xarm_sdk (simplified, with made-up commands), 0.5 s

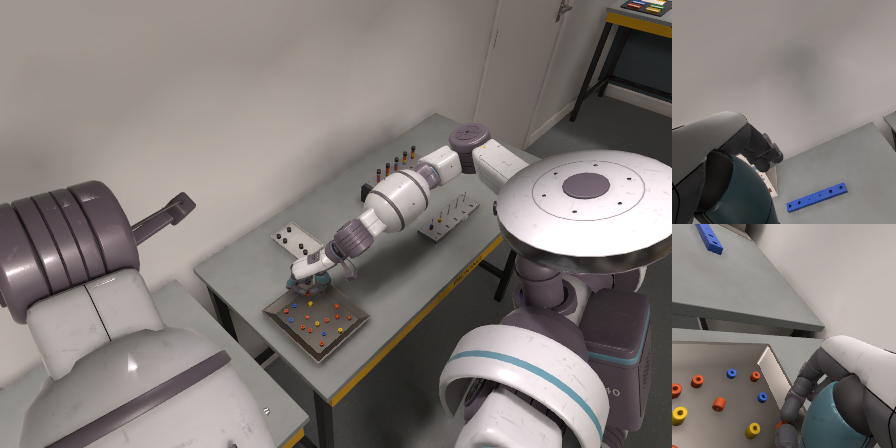R 662 -31 27, 8 4 -100, 84 53 9, 0, tips 24 44 133, 28 70 135, 9 54 86. L 502 516 674, 0 0 -100, -100 0 0, 119, tips 21 14 152, 30 -130 154, 6 -130 154. Base. Camera 100 610 1130, 41 -59 -70, -83 -56 -2
right.set_servo_cartesian([661.7, -31.2, 27.4, 174.7, 0.3, 122.4])
right.set_gripper_position(0)
right.move_thumb(24.5, 44.2, 133.0)
right.move_index(27.7, 70.0, 135.4)
right.move_middle(8.9, 54.5, 85.9)
left.set_servo_cartesian([502.4, 515.9, 674.3, -179.8, -0.1, -90.1])
left.set_gripper_position(850)
left.move_thumb(21.4, 13.5, 151.9)
left.move_index(29.9, -129.6, 153.6)
left.move_middle(5.8, -130.1, 154.5)
base.move(0.0, 0.0, 0.0)

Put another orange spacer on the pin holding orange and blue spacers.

right.set_servo_cartesian([619.1, -137.3, 51.3, 174.4, 0.2, 110.0])
right.move_thumb(25.1, 48.0, 131.2)
right.move_index(28.0, 67.5, 134.2)
right.move_middle(8.9, 55.5, 80.6)
left.set_servo_cartesian([502.0, 515.3, 674.6, -179.8, 0.0, -90.1])
base.move(-0.1, -0.1, 0.0)
